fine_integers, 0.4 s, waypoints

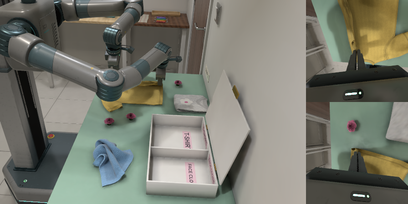R 666 49 43, -1 48 -88, 0 -88 -48, 2. L 439 16 84, -1 33 -94, 0 -94 -33, 4. Base. Camera 659 -1222 723, -2 84 -54, 100 4 4
66599,4907,4290,-26425,-46,68,236,43860,1604,8433,-28023,-86,101,424,0,0,0

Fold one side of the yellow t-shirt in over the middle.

66608,3695,3215,-25114,-58,57,392,43880,-1676,5043,-27094,-105,50,629,-32,-2,0
